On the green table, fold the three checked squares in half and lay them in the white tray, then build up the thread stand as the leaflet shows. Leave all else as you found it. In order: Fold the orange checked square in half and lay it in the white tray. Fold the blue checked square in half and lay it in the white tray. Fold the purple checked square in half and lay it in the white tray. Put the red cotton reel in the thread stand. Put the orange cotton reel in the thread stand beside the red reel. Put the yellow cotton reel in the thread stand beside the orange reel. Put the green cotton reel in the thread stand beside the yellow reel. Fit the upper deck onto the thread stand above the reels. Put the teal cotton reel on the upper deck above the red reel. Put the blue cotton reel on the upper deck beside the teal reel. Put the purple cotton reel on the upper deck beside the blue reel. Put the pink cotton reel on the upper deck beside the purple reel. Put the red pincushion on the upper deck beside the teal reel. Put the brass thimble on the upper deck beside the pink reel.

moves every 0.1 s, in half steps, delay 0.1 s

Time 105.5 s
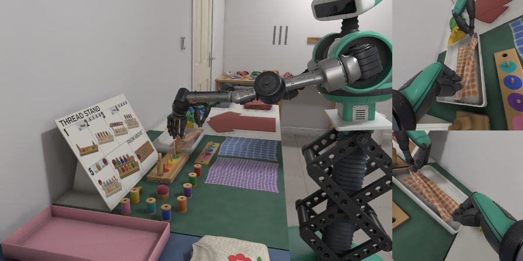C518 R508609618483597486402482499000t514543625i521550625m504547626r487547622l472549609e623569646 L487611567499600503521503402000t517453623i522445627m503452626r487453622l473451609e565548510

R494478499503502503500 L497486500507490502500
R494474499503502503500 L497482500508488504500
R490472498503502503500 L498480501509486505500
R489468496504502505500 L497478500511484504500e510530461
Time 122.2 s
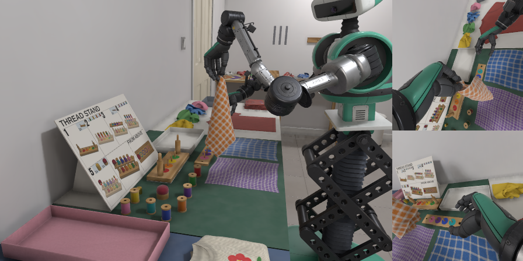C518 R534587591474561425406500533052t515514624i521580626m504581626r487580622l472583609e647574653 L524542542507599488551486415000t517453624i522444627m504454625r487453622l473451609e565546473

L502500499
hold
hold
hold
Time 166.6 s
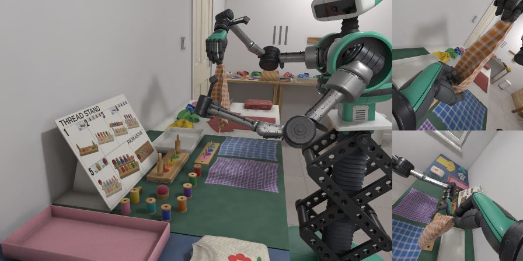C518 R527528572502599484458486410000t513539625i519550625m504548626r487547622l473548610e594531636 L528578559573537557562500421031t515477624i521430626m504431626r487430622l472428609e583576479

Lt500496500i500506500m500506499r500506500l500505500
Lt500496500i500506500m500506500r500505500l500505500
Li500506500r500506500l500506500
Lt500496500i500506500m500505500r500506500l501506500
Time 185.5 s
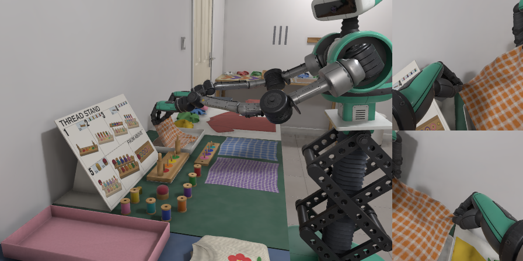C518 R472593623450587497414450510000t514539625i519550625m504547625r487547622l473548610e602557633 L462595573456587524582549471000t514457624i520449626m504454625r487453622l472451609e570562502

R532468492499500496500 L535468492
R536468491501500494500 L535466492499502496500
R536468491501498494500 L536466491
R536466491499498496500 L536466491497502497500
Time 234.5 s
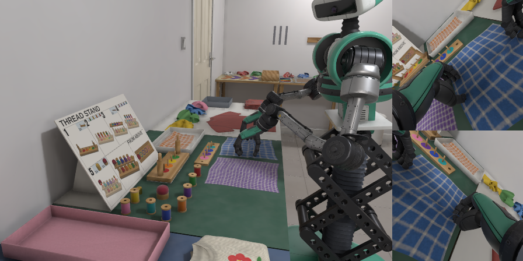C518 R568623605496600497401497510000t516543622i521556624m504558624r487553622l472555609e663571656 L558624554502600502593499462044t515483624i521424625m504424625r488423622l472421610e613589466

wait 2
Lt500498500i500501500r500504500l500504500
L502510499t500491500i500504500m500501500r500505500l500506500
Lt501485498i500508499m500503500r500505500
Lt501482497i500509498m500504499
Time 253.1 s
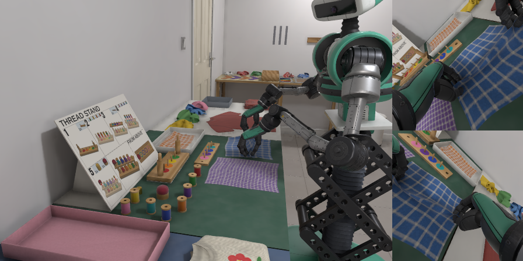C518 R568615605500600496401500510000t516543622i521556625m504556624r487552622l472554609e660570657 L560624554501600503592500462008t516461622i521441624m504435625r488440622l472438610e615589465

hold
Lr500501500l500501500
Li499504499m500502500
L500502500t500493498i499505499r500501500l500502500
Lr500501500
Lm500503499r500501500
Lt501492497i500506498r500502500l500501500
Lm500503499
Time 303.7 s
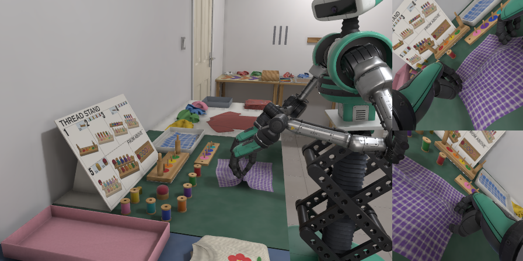C518 R549622538498600497401499510036t516518625i521569625m504569625r488565622l472567610e621586609 L542616487501600503593500463000t516455622i521441625m504443624r488446622l472444609e639572439

R498504501499500496500t499505500
Rt499505499
Rt500506499i500499500m500501500r500499500l500499500
Rt500507499i500497500m500499500r500494500l500494500
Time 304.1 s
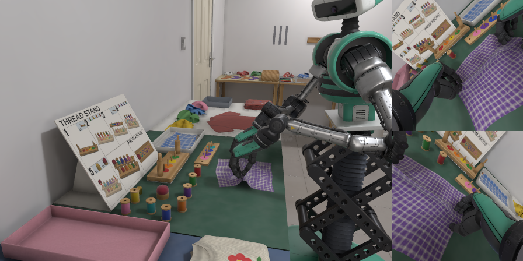C518 R549622538500600496401501510033t515522624i521570625m504569625r488571622l472573610e621586609 L542616487501600503593500463000t516455622i521441625m504443624r488446622l472444609e639572439

R501504502t501510498i500495499
Rt501512498i500494499m500497500
R504504502t501511497i500493498r500497500l500497500
R506504501t500508498i500495499m500496500
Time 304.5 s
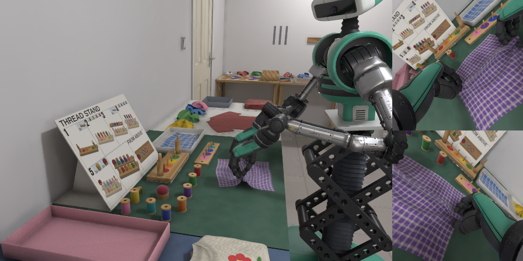C518 R549623538500600496401500510018t516533622i521565624m504568624r488565622l472567610e621586609 L542616487501600503593500463000t516455622i521441625m504443624r488446622l472444609e639572439

R506506501t500502500r500497500l500497500
Rt499497501i500500501m500497500
R506506501m500497500r500498500l501498500
Rt500496501r500498500l501498500
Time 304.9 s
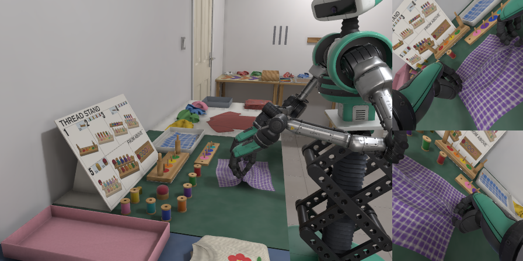C518 R549622538499600496400500510014t516536622i521562624m504568625r488562622l472564610e621586609 L542616487501600503593500463000t516455622i521441625m504443624r488446622l472444609e639572439

R507506499t500497501i500501500
Rt500496501
R507506499t500499501
Rt500504499i500498499m500495499
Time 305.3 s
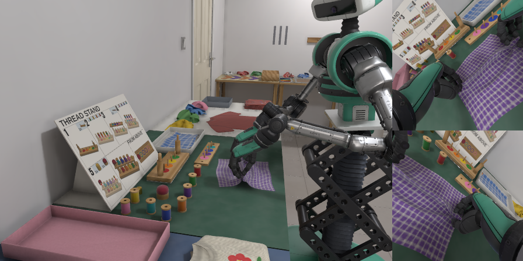C518 R550622538499600496400500510019t515532623i521563625m504568625r488561622l473562610e621586609 L542616487501600503593500463000t516455622i521441625m504443624r488446622l472444609e639572439

R507506499500502500500t501510497i500495499m500494499
Rt501510497
R506504501t501507498i500496499m500495499
Rt500506498i500496499m500495499r500499500l500499500
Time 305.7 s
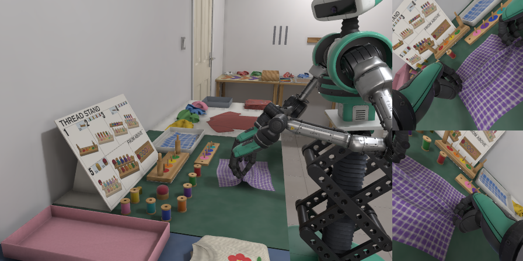C518 R550623538498600496401499511007t516541621i521560624m504564624r488560622l473562610e621586609 L542616487501600503593500463000t516455622i521441625m504443624r488446622l472444609e639572439

R504504499t500504499r500498500l500498500
R504504499t500502500
R504504499t500502500i500497500m500497500
R504504499t500504499m500497500r500499500l500499500
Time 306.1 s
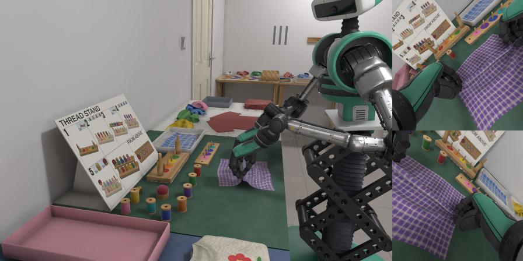C518 R551623538499600496401499511002t516543621i521558623m504562624r488559622l473561610e622587609 L542616487501600503593500463000t516455622i521441625m504443624r488446622l472444609e639572439

R504506499i500496499m500496500r500498500l500498500
Rt500502500i500497500
R506506498t499499501i500499500m500497500r500498500l500498500
Rt499497501m500498500
Rt499496501i500501500r500498500l500498500
Rt499495501
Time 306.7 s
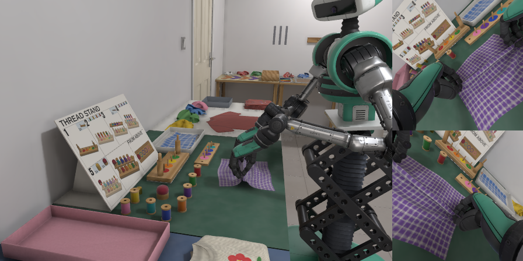C518 R551623538498600496401499511002t516542622i521557624m504561624r488556622l473558610e622587609 L542616487501600503593500463000t516455622i521441625m504443624r488446622l472444609e639572439

Rt500496502
Rt500497502i500501501m500499501
Rt500498501
Rt500501500i500499500m500498500
R503504500t501507497i499495498m500496499r500499500l500499500
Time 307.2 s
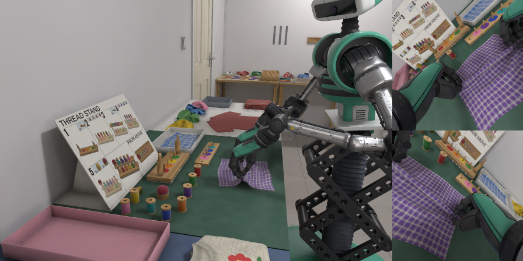C518 R551622538498600496401499511008t515537624i521559625m504561625r488555622l473557610e622587609 L542616487501600503593500463000t516455622i521441625m504443624r488446622l472444609e639572439

Rt501513495i499492497m500494498
R503502500t501513496
hold
Rt501510496
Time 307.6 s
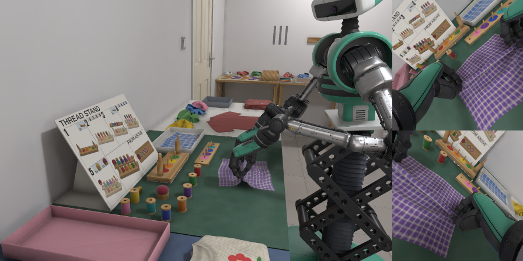C518 R551623538499600496401499511001t516541622i520557624m504558624r488554622l473556610e622587609 L542616487501600503593500463000t516455622i521441625m504443624r488446622l472444609e639572439

Rt501510496i500493498m501496499r500499500
Rl500499500
hold
Rt501511496
R502502499i500493498m500496499
hold
Rr500499500
Ri499492497l500499500
Rt501512495
hold
R502498499
R502494499m500496499
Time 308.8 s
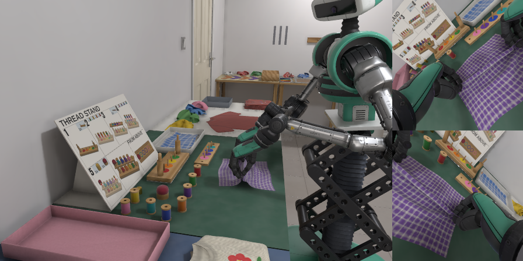C518 R551622538499600496401499511000t516541623i521556625m504557625r488552622l472554609e622587609 L542616487501600503593500463000t516455622i521441625m504443624r488446622l472444609e639572439

R500488500
R500482500
R500480500
R500480500
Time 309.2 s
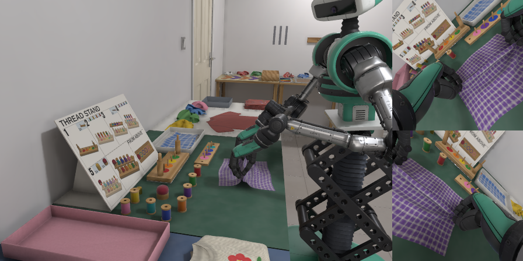C518 R552620537499600496401500511000t516541623i521556625m504556625r488552622l472554609e622587609 L542616487501600503593500463000t516455622i521441625m504443624r488446622l472444609e639572439

R498480501502498499500
R497480500
R497482500
R500488500
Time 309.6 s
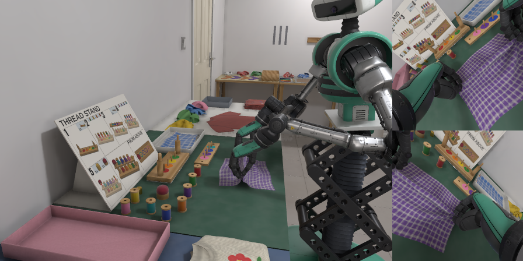C518 R551616537500600497400500510000t516541623i521556625m504556625r488552622l472554609e620586608 L542616487501600503593500463000t516455622i521441625m504443624r488446622l472444609e639572439

R502492499
hold
R500498500
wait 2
L500506500
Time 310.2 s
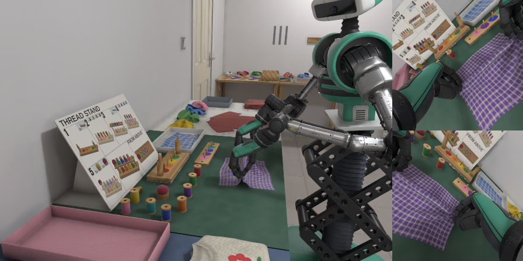C518 R551615537500600497400500510000t516541623i521556625m504556625r488552622l472554609e620586608 L542616487501600503593500463000t516455622i521441625m504443624r488446622l472444609e639572439

L498512501
L498514501
L498512501
L500508500
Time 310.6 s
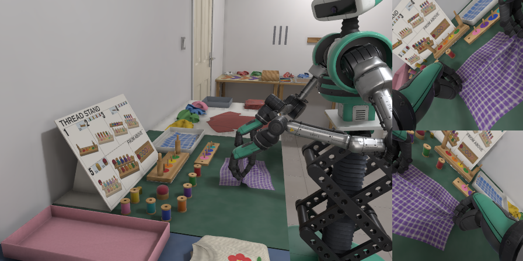C518 R551615537500600497400500510000t516541623i521556625m504556625r488552622l472554609e620586608 L542618487501600503593500462000t516455622i521441625m504443624r488446622l472444609e639573439

L500504500
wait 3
L500500500t500492497i500508497m500502499r500499500l500499500
Lt499500500i500504499m500499500r500497500l500497500
L502502499t499513502i500496500m500493501r500491500l499490500
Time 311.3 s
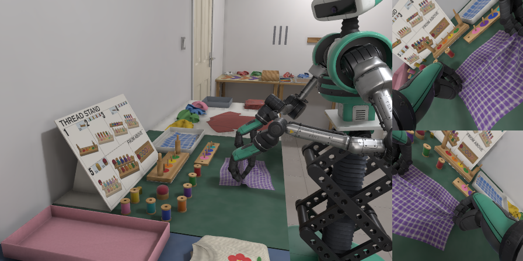C518 R551615537500600497400500510000t516541623i521556625m504556625r488552622l472554609e620586608 L542620487501600503593500463000t516455622i521441625m504443624r488446622l472444609e639573440

Lt499512502i500498500m500497501r500494500l500494500
L502500499t499516502i500492501m500493501r500491500l501492500
L502498499501500502500t500506501i500497500m500499500r500497500l501498500
Lt500508500i500493500m500494500r500493500l501493500
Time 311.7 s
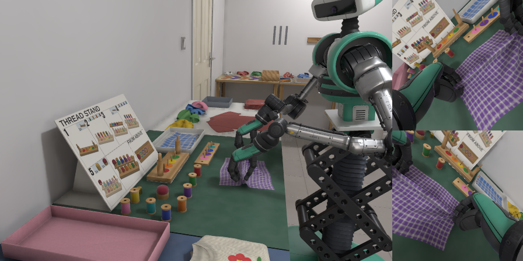C518 R551615537500600497400500510000t516541623i521556625m504556625r488552622l472554609e620586608 L542620487501600503593500463015t515467624i521438625m504438625r488438622l472436609e639573440

L503500500t500502500i500499500m500499500r500498500l500498500
L503500500t500506500i500494500m500493500r500494500l500493500
L504500499t500502500i500498500m500498500r500498500l500498500
Lt500507500i500493500m500493500r500493500l500493500
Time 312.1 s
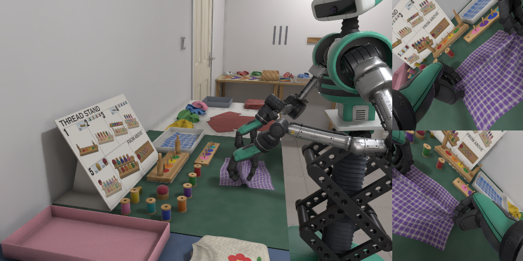C518 R551615537500600497400500510000t516541623i521556625m504556625r488552622l472554609e620586608 L542620487501600504593501462026t515474624i521433625m504433625r488432622l472430610e640573440

L504500499t500510500i500490500m500490500r500490500l500490500
hold
Lt500506500
hold
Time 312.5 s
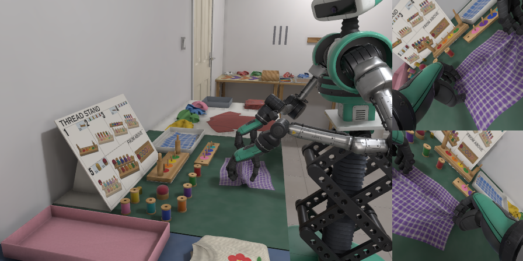C518 R551615537500600497400500510000t516541623i521556625m504556625r488552622l472554609e620586608 L543620487501600504593501463046t515483624i521423625m504422625r488422622l472420610e641573440

hold
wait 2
L500504500500500503500
L501508502
L504512502501500504500
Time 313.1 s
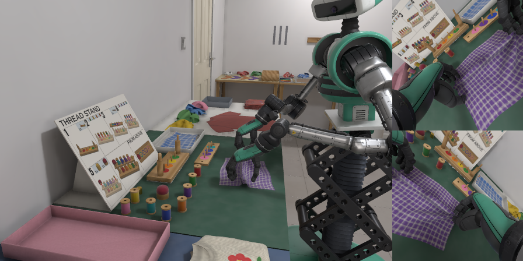C518 R551615537500600497400500510000t516541623i521556625m504556625r488552622l472554609e620586608 L543620487500600504593501462050t515486624i521421625m504421625r488421622l472419610e641573440

L501508502
L502506499
L500502500
hold
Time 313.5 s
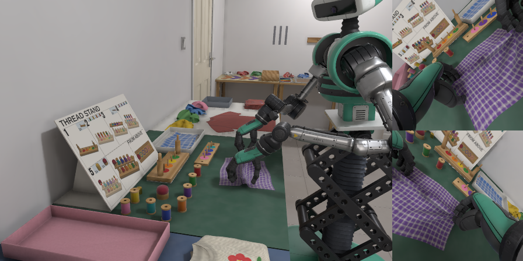C518 R551615537500600497400500510000t516541623i521556625m504556625r488552622l472554609e620586608 L543622487498600504593503462050t515486624i521421625m504421625r488421622l472418610e643573441

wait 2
L500500500
L500502500
L500504500
L500504500
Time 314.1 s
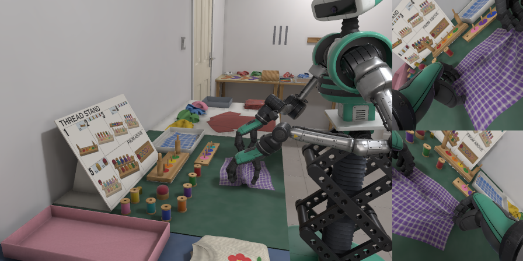C518 R551615537500600497400500510000t516541623i521556625m504556625r488552622l472554609e620586608 L543622487498600504593503462050t515486624i521421625m504421625r488421622l472418610e643573441

L500504500
L500504500
L501504502
L501504502
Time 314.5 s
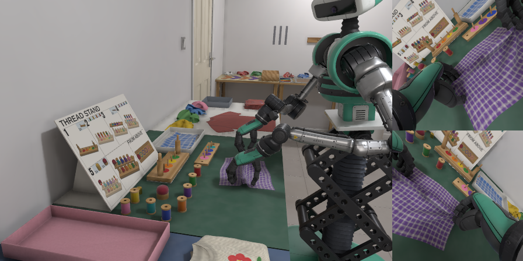C518 R551615537500600497400500510000t516541623i521556625m504556625r488552622l472554609e620586608 L543623487498600504593503462050t515486624i521421625m504421625r488421622l472418610e643573441

L500504500
L500504500
L500500500
hold
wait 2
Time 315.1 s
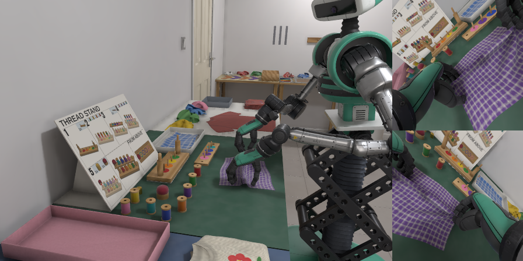C518 R551615537500600497400500510000t516541623i521556625m504556625r488552622l472554609e620586608 L543624487498600504593503462050t515486624i521421625m504421625r488421622l472418610e643573441

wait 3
L500502500
L500504500
Lt501500501
hold
hold
L500506500t501500500
L498506501
L497504503
L496504501
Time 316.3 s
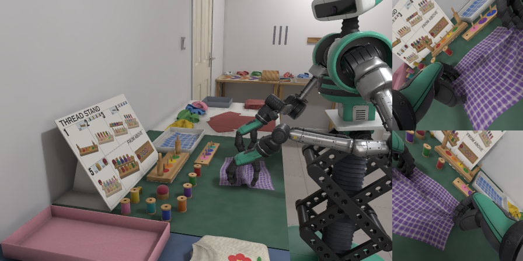C518 R551615537500600497400500510000t516541623i521556625m504556625r488552622l472554609e620586608 L543624487498600504593503462050t515486625i521421625m504421625r488421622l472418610e642574441

L496504501
L496504501t501498500
L494504502t501497500
L493504501t501496500
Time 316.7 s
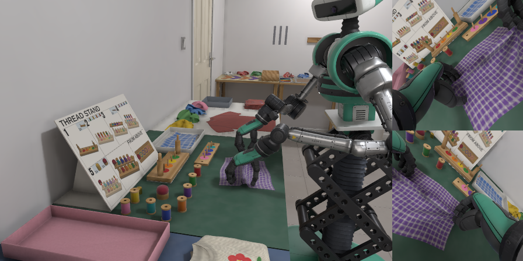C518 R551615537500600497400500510000t516541623i521556625m504556625r488552622l472554609e620586608 L542624487499600504593503462053t515489625i521421625m504421625r488421622l472418610e641574441

L493504501t502494500
L493504501t501493499
L493504501t501491499
L493502501
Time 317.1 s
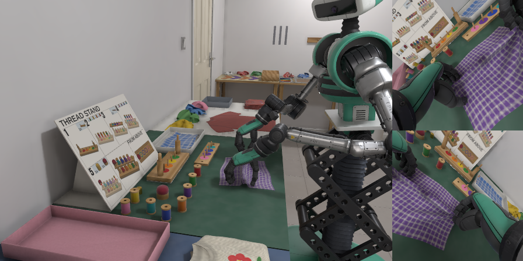C518 R552615537500600497400500510000t516541623i521556625m504556625r488552622l472554609e620586608 L541624487499600504593502462055t515490625i521421625m504421625r488421622l472418610e640574441

L491502502t500491500
Lt500493500
L494504502
L494504502
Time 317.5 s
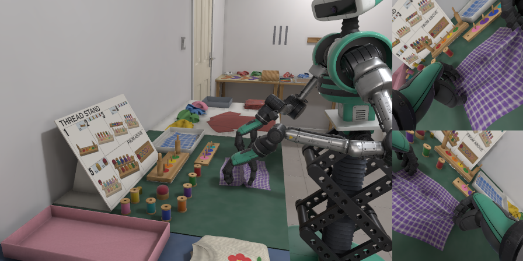C518 R551615537500600497400500510000t516541623i521556625m504556625r488552622l472554609e620586608 L540624488499600504593503462050t516486624i521421625m504421625r488421622l472418610e639574441

L493504501
L493504501t500493499
L493504501
L493504501
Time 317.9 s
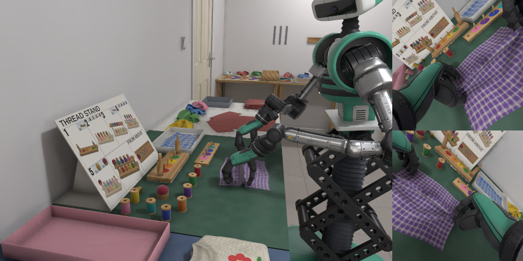C518 R551615537500600497400500510000t516541623i521556625m504556625r488552622l472554609e620586608 L539624488499600504593503462050t516486624i521421625m504421625r488421622l472418610e638575441

L493502501t499494500
L493502501
L493504501
L493504501t499496500
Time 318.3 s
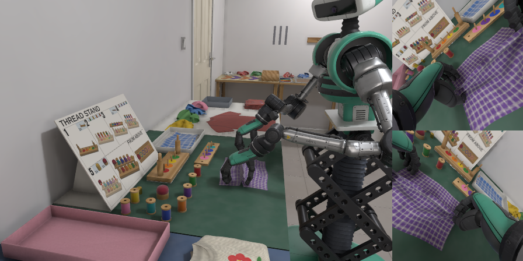C518 R551615538500600497400500510000t516541623i521556625m504556625r488552622l472554609e620586608 L538624488499600504593503462048t516484624i521421625m504421625r488421622l472418610e637575441

L493504501
L491504502
L493504501
Lt499494499
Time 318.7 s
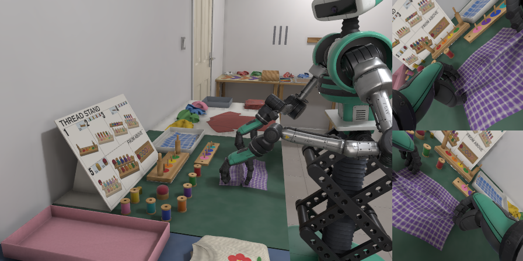C518 R552615537500600497400500510000t516541623i521556625m504556625r488552622l472554609e620586608 L537624489499600504593503462050t515486625i521421625m504421625r488421622l472418610e636575442

hold
Lt498494499
hold
Lt499496500
hold
L502504499t499497500
L503504497
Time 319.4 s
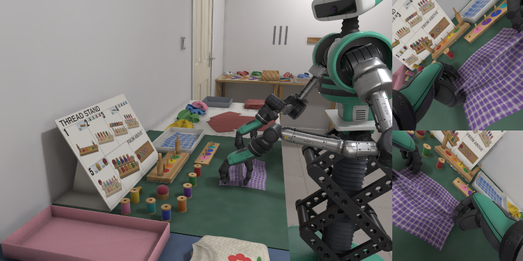C518 R551615538500600497400500510000t516541623i521556625m504556625r488552622l472554609e620586608 L537624489499600504593503462048t515484624i521421625m504421625r488421622l472418610e636575442

L506504498t499498500
hold
L504504499t499500500
L506504498t500502500
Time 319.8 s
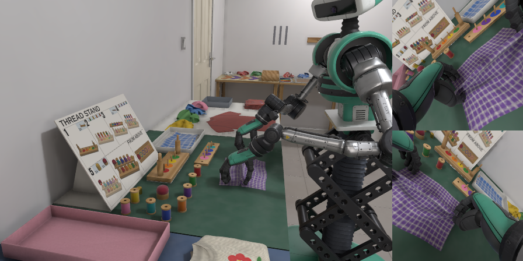C518 R551615538500600497400500510000t516541623i521556625m504556625r488552622l472554609e620586608 L538624488498600504593503462046t514482624i521421625m504421625r488421622l472418610e637575442

L506504498t500503501
L506504498t500505501
L506506498t500507501
L507506497t500508501
